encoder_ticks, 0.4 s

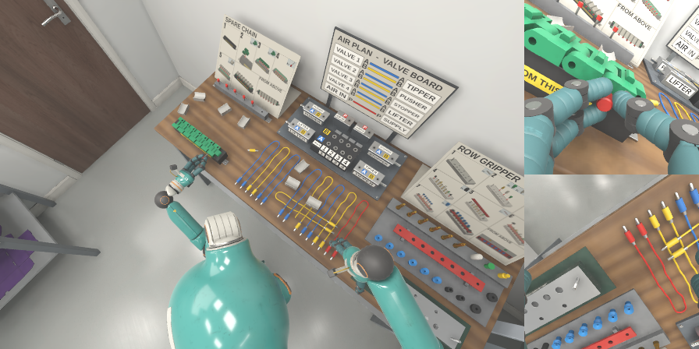R joints 126 39 -56 103 112 -108 8, 372 11 1088, 0 0 -100, 0 100 0, 126, tips 0 -75 146, 12 74 147, -12 74 147. L joints 8 -4 124 121 -79 84 -114, 42 605 918, 85 52 -7, 48 -72 50, 1, tips 0 8 145, 12 -8 146, -12 -11 146. Torso joints 406. Base. Camera 171 66 1905, 8 36 -93, 93 -35 -6
3484,2494,1417,3218,3325,816,2142,126,0,-75,146,12,74,147,-12,74,147,2138,2003,3461,3426,1144,3006,750,1,0,8,145,12,-8,146,-12,-11,146,406,0,0,2048

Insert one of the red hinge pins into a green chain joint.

3484,2494,1417,3218,3325,816,2142,126,0,-75,146,12,74,147,-12,74,147,2148,2012,3443,3433,1122,2992,757,0,0,4,143,12,-6,146,-12,-6,144,406,0,0,2048
